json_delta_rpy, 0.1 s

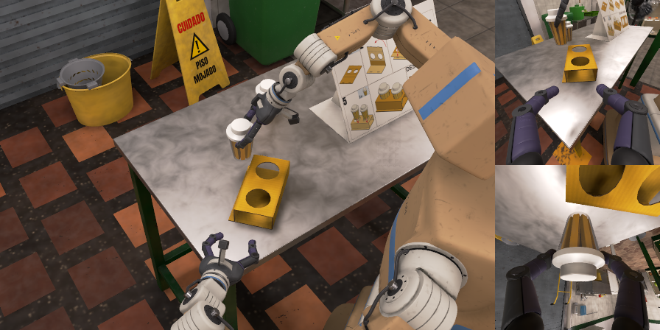R 559 -125 153, 53 18 -83, -32 95 0, 64, tips 0 -40 146, 0 40 146. L 436 151 99, 19 -92 -34, -98 -20 -2, 59, tips 0 38 146, 0 -38 146. Base. Camera 71 785 1126, 32 -61 -73, -89 -45 -1

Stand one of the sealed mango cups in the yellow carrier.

{"right": {"position": {"x": -16.3, "y": 16.3, "z": 0.3}, "rotation": {"roll": 0.2, "pitch": -0.4, "yaw": 2.2}, "grip": 0.38}}
